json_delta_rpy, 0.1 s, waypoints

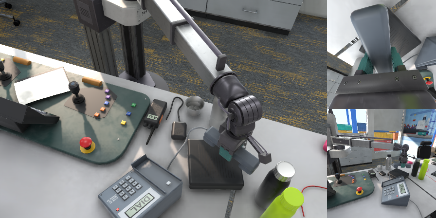R 809 -402 121, 0 0 -100, -10 -99 0, 44. Base. Camera 920 -864 843, -39 49 -78, 78 62 0

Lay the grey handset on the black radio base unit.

{"arm": {"position": {"x": -25.7, "y": -13.1, "z": 0.2}, "rotation": {"roll": 0.3, "pitch": 0.1, "yaw": 10.3}, "grip": 0.36}, "base": {"forward": -0.4, "left": -0.1, "turn_left": 0.0}}
